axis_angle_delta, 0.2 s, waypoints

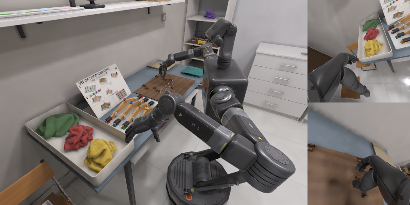R 399 -674 87, 1 -1 -100, 68 -74 1, 34, tips 15 22 124, 24 71 125, 7 71 125, -10 40 66, -22 39 59. L 354 380 295, 0 0 -100, -100 0 0, 96, tips 15 12 123, 21 -106 124, 4 -106 125, -13 -107 122, -28 -104 102. Base. Camera 233 851 806, 14 -81 -57, -99 -17 0

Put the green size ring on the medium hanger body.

right position: -2.2 -5.0 -0.5; rotation: 0.04 -0.05 -1.00 2.2; gripper: 3.4; thumb: 0.0 0.0 0.0; index: 0.0 -0.1 0.0; middle: 0.0 -0.1 0.0; ring: 0.0 0.0 0.0; little: 0.0 0.0 0.0
left position: 0.0 0.0 0.0
base: 0.0 0.0 0.0
